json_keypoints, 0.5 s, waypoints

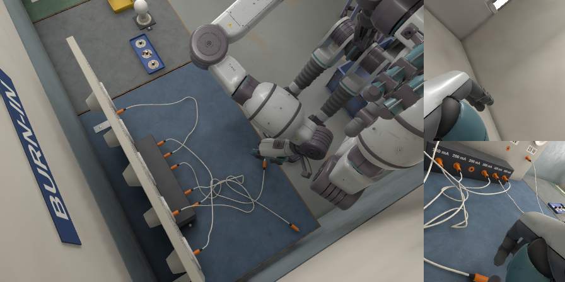R 503 132 844, 0 0 -100, 55 -84 -1, 7, tips 24 38 133, 26 78 135, 9 54 93. L 640 269 1645, 96 -6 -27, -27 2 -96, 119, tips 21 14 152, 30 -130 154, 6 -130 154. Base. Camera 912 285 2021, -23 -27 -94, -79 62 2
{"right": {"points": [503.5, 132.0, 964.4, 495.7, 143.9, 844.5, 510.7, 121.1, 844.3], "thumb": [24.4, 38.3, 133.1], "index": [26.4, 78.0, 135.3], "middle": [8.9, 54.0, 92.8]}, "left": {"points": [524.9, 276.4, 1677.3, 621.9, 270.9, 1578.3, 658.8, 267.7, 1712.3], "thumb": [21.4, 13.6, 151.9], "index": [30.0, -129.7, 153.6], "middle": [5.8, -130.2, 154.5]}, "base": [0.0, 0.0, 0.000]}

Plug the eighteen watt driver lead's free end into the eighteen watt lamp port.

{"right": {"points": [519.7, 146.8, 923.4, 511.3, 159.2, 803.5, 526.3, 136.6, 803.2], "thumb": [24.5, 38.3, 133.0], "index": [26.4, 78.1, 135.3], "middle": [8.9, 54.0, 92.9]}, "left": {"points": [525.2, 277.0, 1676.9, 622.3, 271.4, 1577.9, 659.1, 268.2, 1711.9], "thumb": [21.4, 13.5, 151.9], "index": [30.0, -129.6, 153.6], "middle": [5.8, -130.1, 154.5]}, "base": [0.1, 0.0, 0.000]}
